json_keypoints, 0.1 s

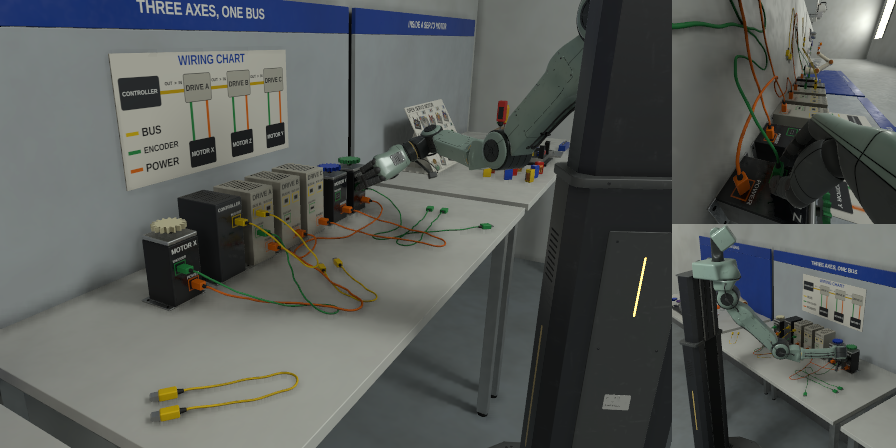R 590 492 95, 34 75 -57, -90 44 3, 8, tips 22 38 148, 22 75 150, 9 54 75, -14 52 68. Base. Camera -1030 439 521, 94 8 -32, 8 -100 0
{"arm": {"points": [549.1, 402.7, 163.1, 602.6, 486.4, 94.3, 577.6, 498.5, 95.3], "thumb": [21.8, 37.8, 148.1], "index": [21.5, 75.1, 149.9], "middle": [8.6, 54.3, 75.4], "ring": [-13.5, 52.2, 67.6]}, "base": [0.0, 0.0, 0.000]}

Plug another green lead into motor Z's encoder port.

{"arm": {"points": [547.7, 401.5, 162.2, 601.4, 484.8, 93.2, 576.6, 497.1, 94.2], "thumb": [22.3, 39.0, 147.7], "index": [21.5, 76.0, 149.4], "middle": [8.5, 54.3, 75.3], "ring": [-13.5, 52.2, 67.7]}, "base": [-0.2, 0.0, -0.001]}
